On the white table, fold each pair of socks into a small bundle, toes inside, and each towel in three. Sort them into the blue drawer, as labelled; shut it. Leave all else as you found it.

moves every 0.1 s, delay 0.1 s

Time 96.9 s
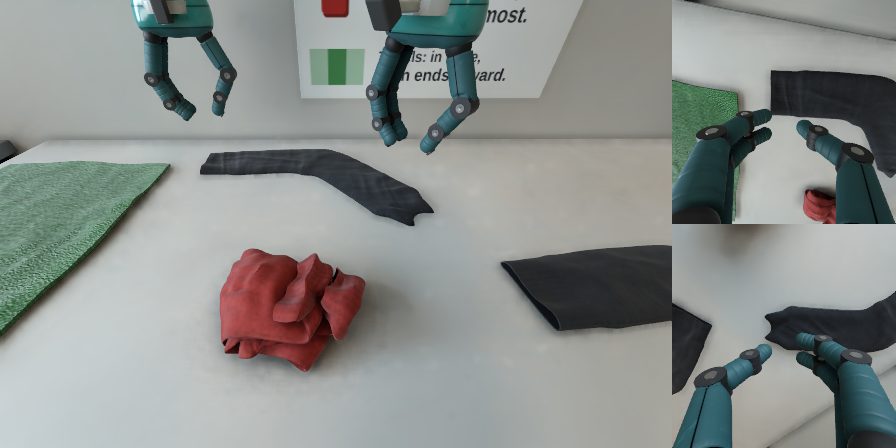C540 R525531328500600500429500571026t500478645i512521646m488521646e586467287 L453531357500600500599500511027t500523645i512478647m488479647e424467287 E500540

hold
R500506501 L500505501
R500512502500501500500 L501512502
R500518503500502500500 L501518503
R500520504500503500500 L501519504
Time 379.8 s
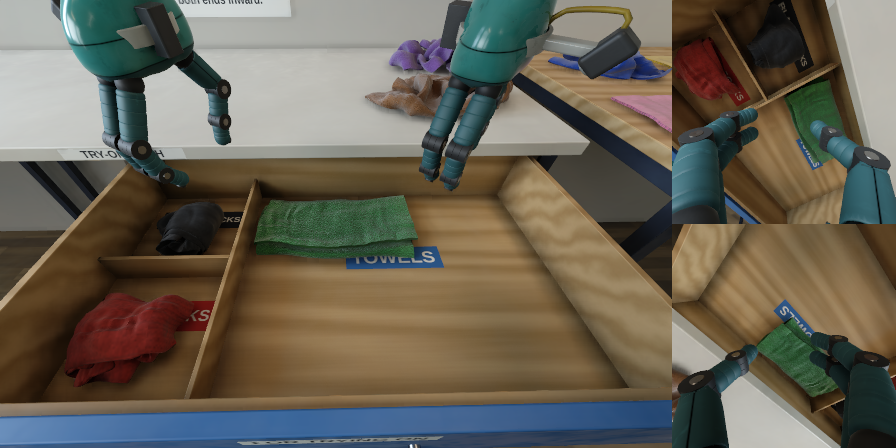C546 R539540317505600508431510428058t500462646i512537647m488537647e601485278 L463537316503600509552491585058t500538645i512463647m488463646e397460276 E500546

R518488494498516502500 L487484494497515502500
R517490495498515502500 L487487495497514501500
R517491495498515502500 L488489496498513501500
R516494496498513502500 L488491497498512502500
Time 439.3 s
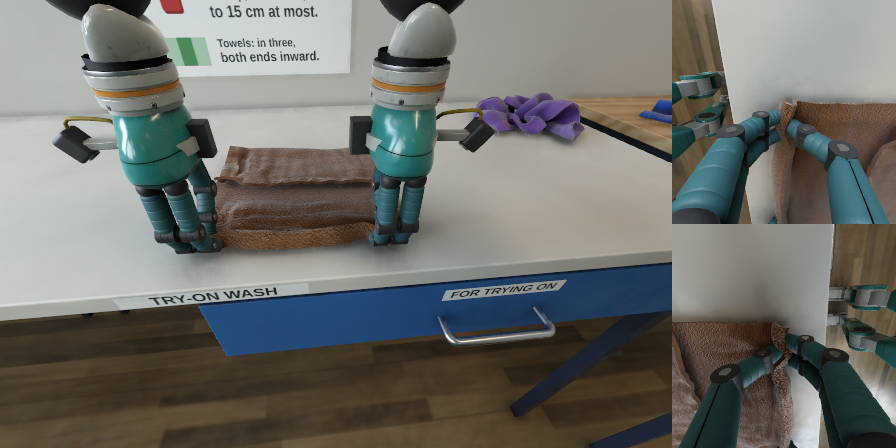C540 R517554312500600500507500400000t500491645i512505647m488505647e585470293 L465553308500600501493500600000t500510646i512494647m488493648e405465273 E494540

R501492497499500499500 L500492497
R501490495498500499500 L500490495499499501500
R500492493497500499500 L501492493497499500500
R500495489495500500500 L501495489495500500500
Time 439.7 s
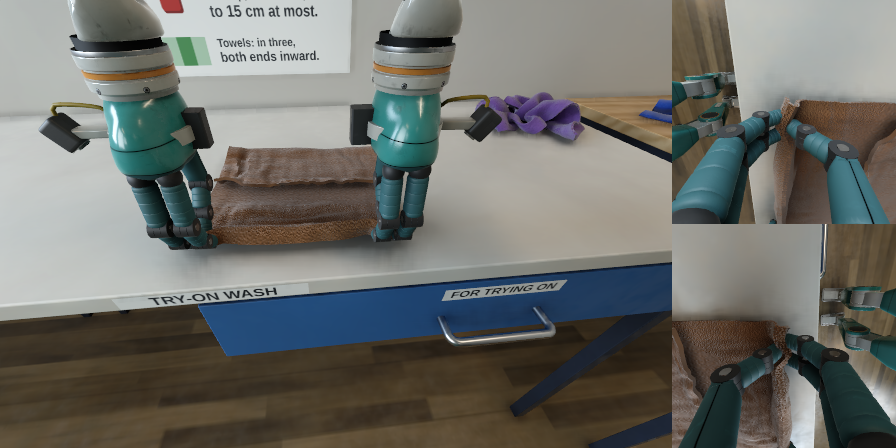C540 R518550310501600498507498400000t500491645i512505647m488505647e585468293 L465550306499600498493502600000t500510646i512494647m488493648e405463272 E494540

R501498485494500500500 L501497486494500500500
R502499483494500499500 L501499483494500499500
R502499482494500499500 L501500482494500499500
R501500483495500500500 L501500483495500500500
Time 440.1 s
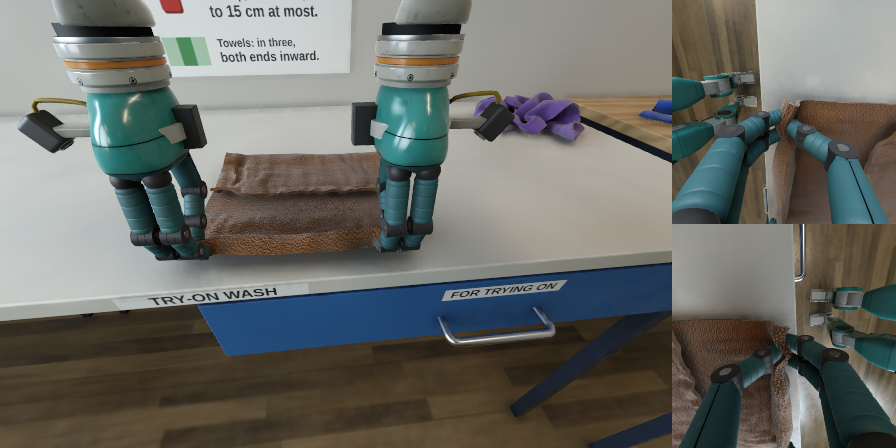C540 R518549303501599489507489401000t500491645i512505647m488505647e586468293 L466549299500599490493510599000t500510646i512494647m488493648e404463272 E494540

R501500485496500500500 L501500486496500500500
R501500491 L501501491497500500500m500522488
hold
hold
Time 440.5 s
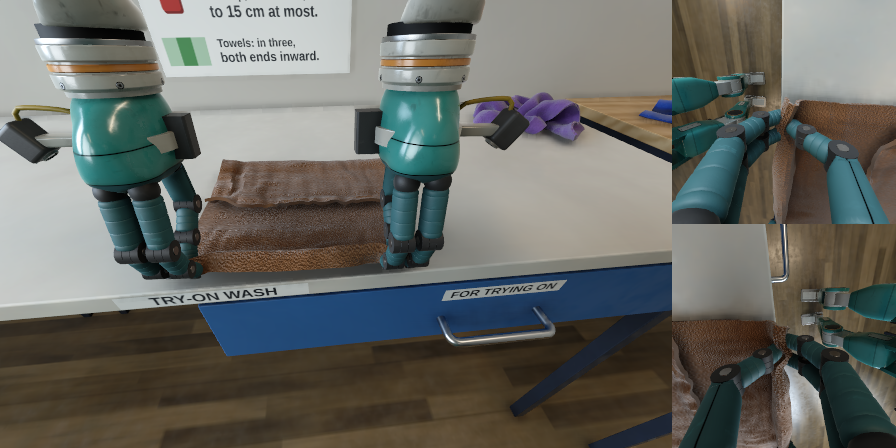C540 R518549299501599486507486401000t500491645i512505647m488505647e587468293 L466549295500599486493514599000t500510646i512494647m488493648e403463271 E494540

R500501500
L500500500
hold
R501500495499500500500 L500500495499500500500
R501500485497500500500 L501500486498500500500
R502500479496500499500 L501500479496500499500
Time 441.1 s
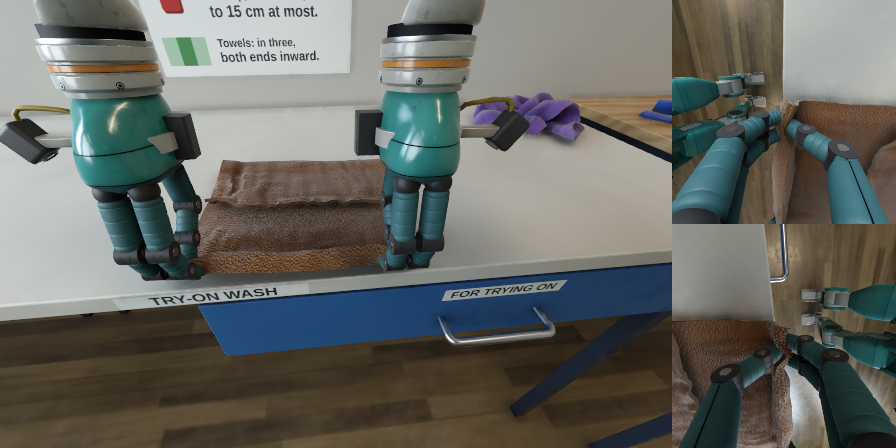C540 R519549297501599485507485401000t500491645i512505647m488505647e587469293 L466548293500599485493515599000t500510646i512494647m488493648e403463271 E494540

R502499477495500499500 L501499477495500499500
R502499478494501500500e502499499 L501499479494500499500
R501498481493501500500 L502498481494500499500
R501497485493500500500 L501497485493500499500
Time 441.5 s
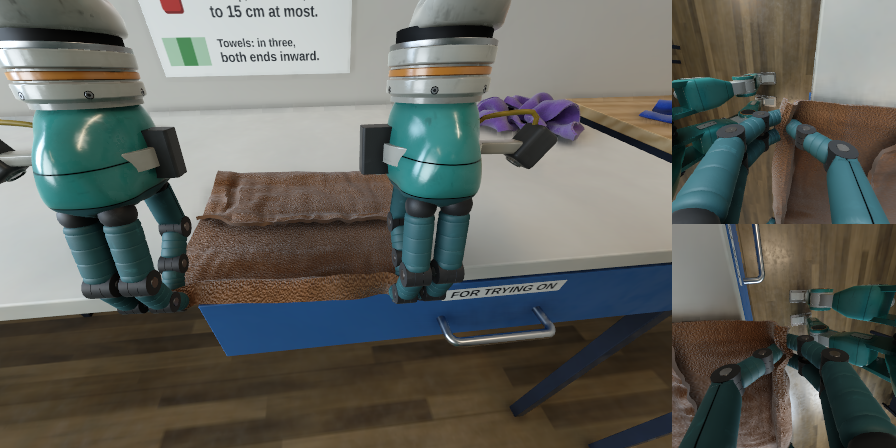C540 R519549287502597477506477403000t500491645i512505647m488505647e588469292 L467548284502597478493523597000t500510645i512494647m488493648e401463270 E494540

R501496490493500499500 L501496490493500499500
R500491498495500499500 L500491498495500500500
R499484507 L499483507497500500500
R499479513 L499479514
